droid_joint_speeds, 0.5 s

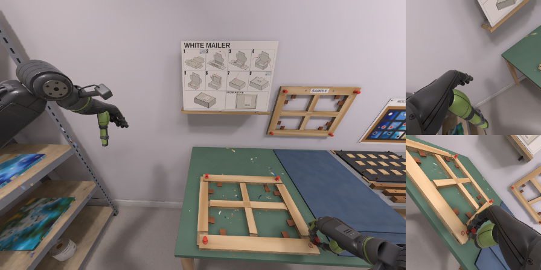R joints 87 109 -116 135 50 -29 22, 313 -362 57, 11 -3 -99, 93 35 9, 1, tips 16 38 124, 24 53 125, 6 55 125, -10 43 56, -22 42 51. L joints 94 64 -61 102 76 -91 35, 502 330 338, 1 0 -100, -100 0 -1, 96, tips 15 12 123, 21 -106 124, 4 -106 125, -13 -107 122, -28 -104 102. Torso joints 399. Base. Camera 110 4 589, 84 4 -54, 5 -100 0

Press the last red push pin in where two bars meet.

[0.00, 0.01, -0.02, -0.01, -0.02, 0.02, 0.01, 1.00, 0.000, 0.000, 0.000, 0.000, 0.000, 0.000, 0.000, 0.000, 0.000, 0.000, 0.000, 0.000, 0.000, 0.000, 0.000, 0.00, 0.00, 0.00, 0.00, 0.00, 0.00, 0.00, 0.00, 0.000, 0.000, 0.000, 0.000, 0.000, 0.000, 0.000, 0.000, 0.000, 0.000, 0.000, 0.000, 0.000, 0.000, 0.000, 0.000, 0.000, 0.000, 0.000]
